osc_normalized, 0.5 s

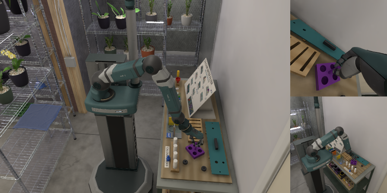R 165 562 88, 1 2 -100, 21 98 2, 3, tips 16 38 124, 21 58 125, 4 54 125. Base. Camera 1126 385 1236, -77 -10 -63, -10 99 -3

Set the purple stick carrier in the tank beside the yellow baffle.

[-0.001, -0.012, 0.154, 0.000, 0.000, 0.000, 1.00, 0.000, 0.000, 0.000, 0.000, 0.000, 0.000, 0.000, 0.000, 0.000, 0.000, 0.000, 0.000]
